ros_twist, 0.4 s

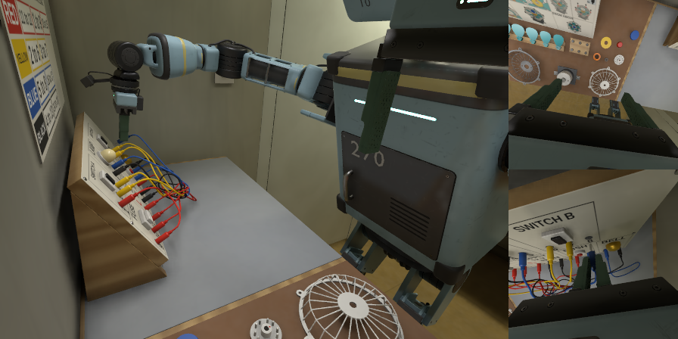R 577 -479 197, 13 0 -99, 1 -100 0, 10. L 398 220 370, 0 0 -100, 0 -100 0, 110. Base. Camera 621 319 441, -47 -79 -41, -87 48 7

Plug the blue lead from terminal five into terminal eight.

right_twist: {linear: {x: 0.002, y: 0.000, z: -0.002}, angular: {x: 0.00, y: -0.01, z: -0.01}}
right_gripper: {position: 0.000}
left_twist: {linear: {x: 0.000, y: 0.000, z: 0.000}, angular: {x: 0.00, y: 0.00, z: 0.00}}
left_gripper: {position: 0.110}
cmd_vel: {linear: {x: 0.000, y: 0.000}, angular: {z: 0.000}}
